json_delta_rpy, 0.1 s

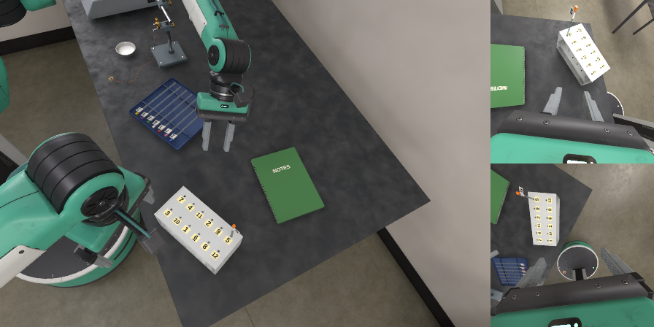R 587 -27 295, 0 0 -100, 0 -100 0, 110. L 613 249 179, 15 -56 -81, -83 -52 20, 42. Camera 779 -84 807, -12 45 -88, 90 42 10

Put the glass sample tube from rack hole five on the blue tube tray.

{"left": {"position": {"x": 18.4, "y": -15.4, "z": -4.3}, "rotation": {"roll": -2.3, "pitch": -2.5, "yaw": -4.8}, "grip": 0.34}}
